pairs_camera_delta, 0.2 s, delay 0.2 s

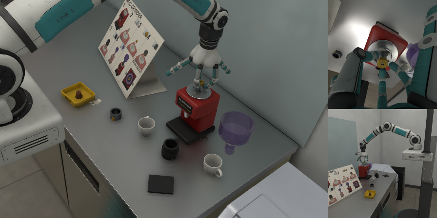R 131 -98 1260, -10 75 66, 19 66 -73, 35, tips 0 -26 147, 112 -37 129, 15 20 147, -15 20 146, -112 -37 130. Base. Camera 975, 9 -75 -66

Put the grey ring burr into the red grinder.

position x=-3 y=-21 z=-19 rotation rx=+0.1 ry=-1.2 rz=-1.0 grip=+18 thumb thumb_x=+0 thumb_y=-10 thumb_z=+0 index index_x=+1 index_y=+0 index_z=+0 middle middle_x=+6 middle_y=+9 middle_z=+0 ring ring_x=-6 ring_y=+8 ring_z=+0 little little_x=-1 little_y=+0 little_z=-1 | base forward=+0 left=+0 turn_left=+0.0
